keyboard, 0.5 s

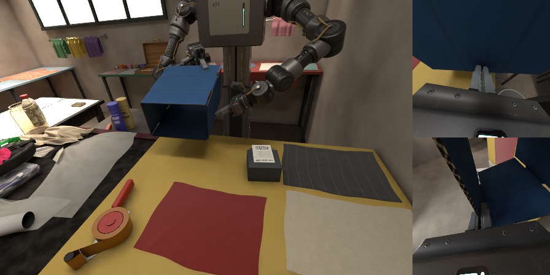R -20 208 871, 24 23 -94, 6 96 26, 3. L 23 382 777, -84 48 25, 29 0 96, 4. Base. Camera 1366, -4 54 84, 100 8 0

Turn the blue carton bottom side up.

R> x3 L> a10 r1 w2 j2 z3
